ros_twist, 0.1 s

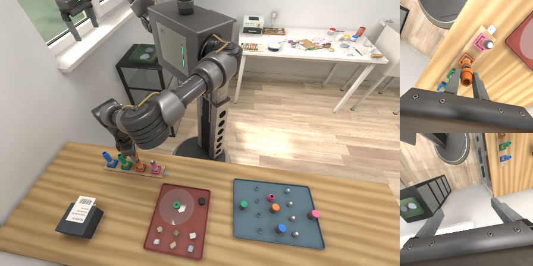R 390 -229 1351, 1 -9 -100, 79 61 -5, 110. L 489 130 932, 0 0 -100, 39 92 0, 27. Base. Camera 522 675 1646, -39 -50 -78, -78 63 -2

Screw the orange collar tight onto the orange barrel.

right_twist: {linear: {x: 0.000, y: 0.000, z: 0.000}, angular: {x: 0.00, y: 0.00, z: 0.00}}
right_gripper: {position: 0.110}
left_twist: {linear: {x: -0.002, y: 0.007, z: -0.063}, angular: {x: 0.00, y: 0.00, z: 0.00}}
left_gripper: {position: 0.000}
cmd_vel: {linear: {x: 0.000, y: 0.000}, angular: {z: 0.00}}
